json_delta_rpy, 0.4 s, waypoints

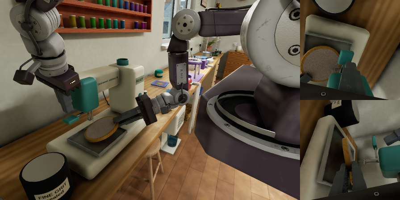R 471 105 118, 53 79 -32, 18 27 95, 10. L 540 242 207, 29 -19 -94, 94 25 24, 0. Camera 71 423 444, 56 -72 -42, -78 -63 4

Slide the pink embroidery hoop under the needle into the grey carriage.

{"right": {"position": {"x": 8.4, "y": 14.3, "z": -4.3}, "rotation": {"roll": -0.1, "pitch": 0.0, "yaw": 0.0}, "grip": 0.31}}
